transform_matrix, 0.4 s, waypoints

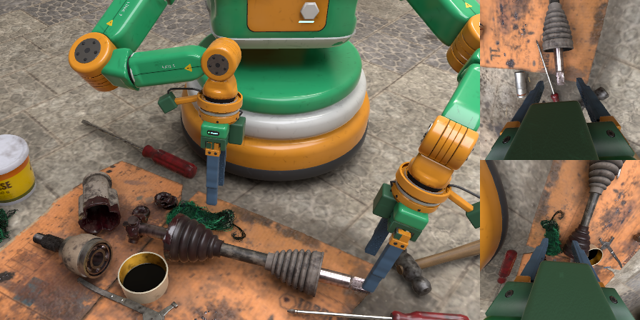R 305 -124 107, 17 -7 -98, 97 -18 18, 48. L 452 114 86, 8 -24 -97, -94 29 -15, 67. Camera 860 -92 655, -75 1 -66, 2 100 0
right matrix: 0.190 0.967 0.168 0.305 0.981 -0.180 -0.071 -0.124 -0.038 0.178 -0.983 0.107; gripper: 0.048
left matrix: -0.320 -0.944 0.080 0.452 -0.925 0.293 -0.242 0.114 0.205 -0.151 -0.967 0.086; gripper: 0.067

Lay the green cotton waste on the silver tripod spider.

right matrix: 0.152 0.979 0.138 0.283 0.987 -0.142 -0.076 -0.131 -0.055 0.148 -0.987 0.105
left matrix: -0.326 -0.942 0.076 0.447 -0.923 0.300 -0.241 0.129 0.204 -0.149 -0.968 0.143; gripper: 0.072
